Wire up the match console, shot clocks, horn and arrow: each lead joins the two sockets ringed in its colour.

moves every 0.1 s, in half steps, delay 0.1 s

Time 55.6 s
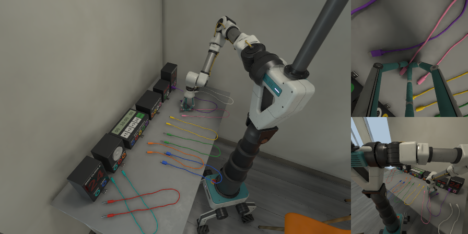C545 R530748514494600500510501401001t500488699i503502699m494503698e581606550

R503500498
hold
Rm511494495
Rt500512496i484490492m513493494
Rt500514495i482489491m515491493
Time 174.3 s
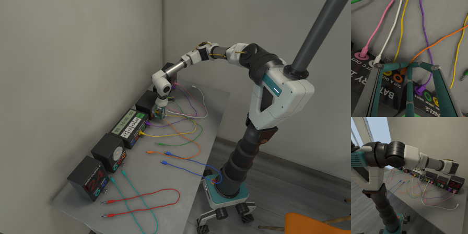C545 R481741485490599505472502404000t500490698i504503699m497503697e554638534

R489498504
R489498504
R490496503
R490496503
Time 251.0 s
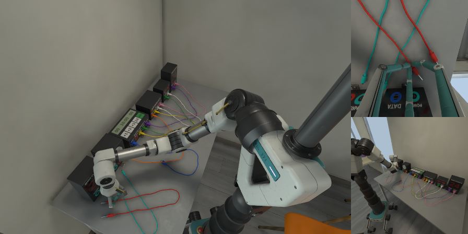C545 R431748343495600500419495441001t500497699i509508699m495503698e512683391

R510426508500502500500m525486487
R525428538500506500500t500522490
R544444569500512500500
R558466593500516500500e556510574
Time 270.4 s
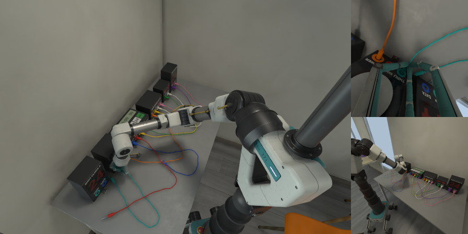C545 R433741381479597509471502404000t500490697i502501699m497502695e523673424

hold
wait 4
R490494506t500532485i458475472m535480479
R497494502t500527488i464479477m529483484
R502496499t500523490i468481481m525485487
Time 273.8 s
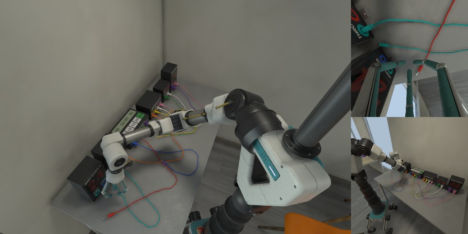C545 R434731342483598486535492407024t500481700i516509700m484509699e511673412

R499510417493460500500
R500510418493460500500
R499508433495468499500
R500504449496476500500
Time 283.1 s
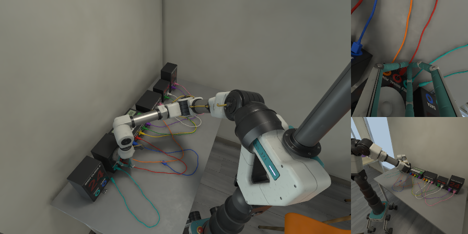C545 R442741389493600503474501403000t500490699i502502699m496502696e524665434

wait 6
R497498499503500505500t500528487i465479478m527484485
R494498501503500510500t500529487i463478477m529483484
R490498503504500511500i463478476
R489496504504500511500t500531485i460476474m531482482
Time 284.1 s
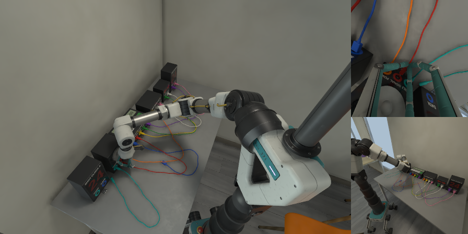C545 R442741389489599505474502403000t500490699i502502699m496503696e525665435

R485496506505500513500t500535482i456474469m535479478
R485496506505500513500t500539479i452472464m540477473
R487496505505502513500t500541478i450471462m541476471
R482494509505502513500
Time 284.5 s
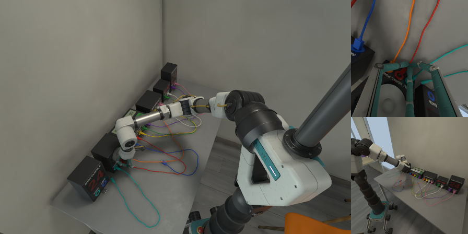C545 R440741390482598507474502403000t500491698i502502699m497503695e526665435

R478494511i450470462m540475472
R475492513502500508500t500540479
R472492515
R479492512
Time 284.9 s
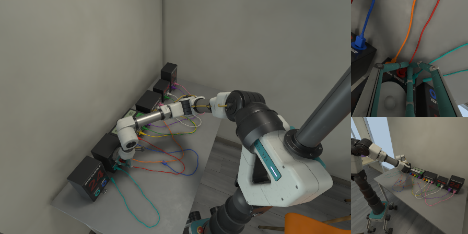C545 R437741391479597508474503404000t500491698i502502699m498503695e526665435

R483490510
hold
R482492509
hold
hold
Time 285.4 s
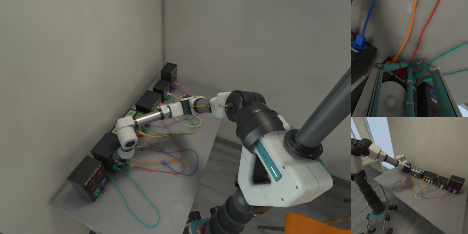C545 R437741391480598508474503404000t500491698i502502699m498503695e526665435

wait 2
R490492506t500534483i457474470m533479479
R495494503502500503500t500528487i462477476m527482485
R502496499t500525489i467480480m523485488
R506496499t500523490i469481482m521486489
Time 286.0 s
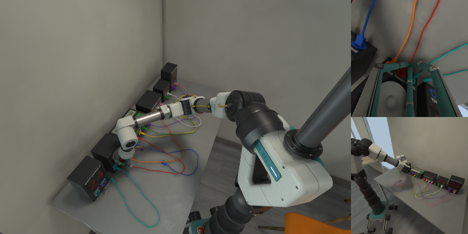C545 R437741391479597509474503404000t500490698i502502699m498503695e526664436

R508498498t500516494i479487488m513491494
Rt500502498i498498496m498499500
Rt500493501i512506500m488505504
R503496498500500500500t500491501i515507500m486506504
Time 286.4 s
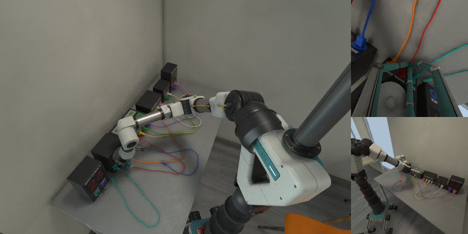C545 R438741391478597509474503404004t500488698i504505698m494505697e526664436

Rt500491502i516506502m488506504
Rt500497501i507503501
Ri501500500m499500500
Rt500501500i498499500m501499499
Rm502499499
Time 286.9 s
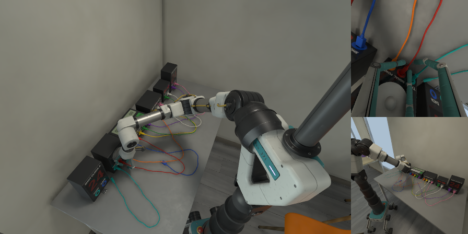C545 R438741391478597509474503404025t500481700i517509700m484509700e527664436

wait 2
R506478494
R509456488498502501500
R506432471495514503500
R501422451490526503500
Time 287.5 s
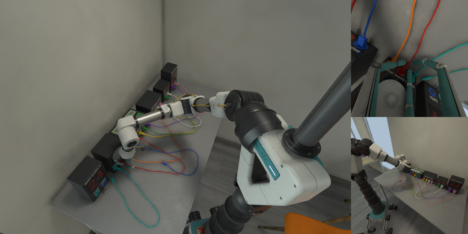C545 R439737390478597509473502404024t500481700i516509700m484509699e526663437

R492426428489534504500
R481438414487538505500
R473460404487538505500
R469476405487536505500
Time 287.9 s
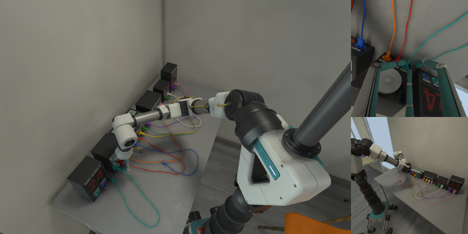C545 R436725377477597506453494412024t500481700i516509700m484509699e520668428

R470488418490528506500
R474492441493522504500
R483494468
R494496485498506501500
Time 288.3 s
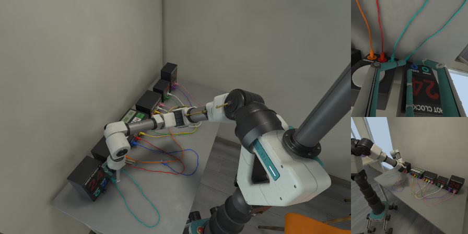C545 R430722363475597504439488422024t500481700i516509700m484509699e514672417

hold
hold
hold
hold
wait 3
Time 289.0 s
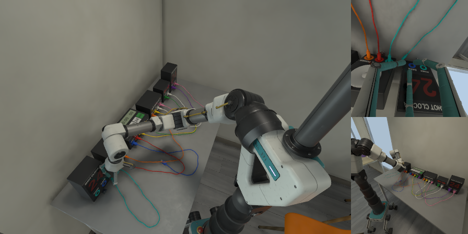C545 R430722362475597504438487423024t500481700i516509700m484509699e514672417

R498514501501500497500
R495532503
R490556503502502492500
R490570503501502490500
R491576501503502489500
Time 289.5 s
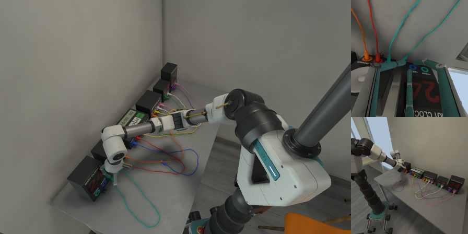C545 R429730363478597505437490423024t500481700i516509700m484509699e513673414

R494574501502502492500
R493564504503502493500m498500500
R491554505
R488538507m495501501
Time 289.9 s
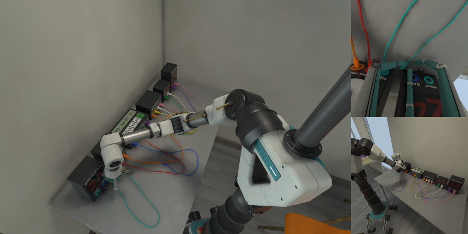C545 R428742363483598507436494423021t500481700i516509700m488508699e513676411

R485528509t500504500i497499500m499499501
R486516508498502497500t500506500i495498500m502497501
R488510507t500506500i495498500m503497501
Rt500506500i496497500m503497501
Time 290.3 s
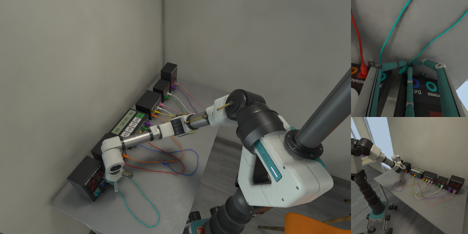C545 R427747364481598508436494423011t500486700i513508700m495505699e514676410

R496502505t500506500i496497500m502497501
Rt500506499i496497500m504496500
Rt500501499i495497500
Ri495497500
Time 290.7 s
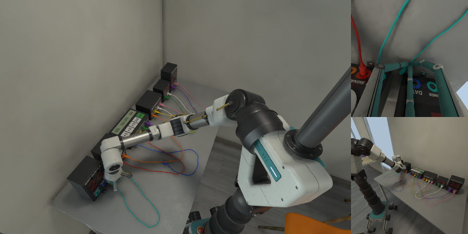C545 R426748364483598507436494423003t500490700i509505700m499503701e513676410

Ri495497500
Ri494497500
Ri494496499
Ri493496499
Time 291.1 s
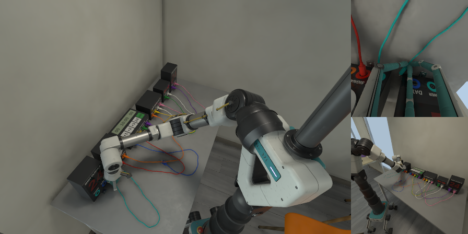C545 R426747364483598506436494423002t500488700i507504701m498502701e513676409

hold
Ri493496499
hold
R510500501i492496498
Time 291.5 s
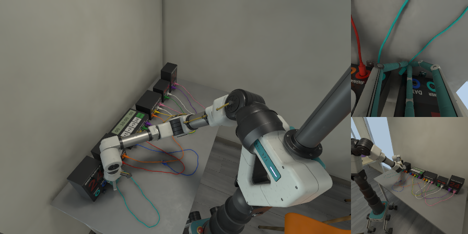C545 R426747364483598506436494423002t500488700i507504701m498501701e513676409

R520498498t500505498i492496496m508495496
R536498490t500510497i486492494m515492493
R548496483t500511496i486492493m517491492
R549496480t500511496i485491493m517490492
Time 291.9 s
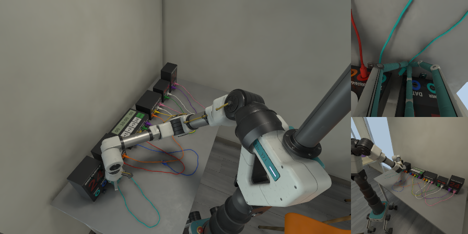C545 R430748363484598506436494424000t500489700i505502700m497501701e516677411

R544498483t500511496m518490491
R526498489t500507497i491495495m511494494
Rt500499499i502502498m497502497
Rt500493500i510506499m488507498
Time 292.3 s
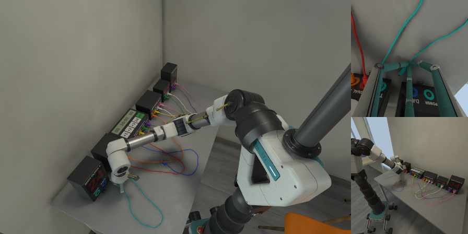C545 R436748361484598507436494424000t500489699i505503699m497501701e518678412

R503498498t500492501i511507501m486508500
Rm490506501
Ri503502500m497502500
Ri502501500
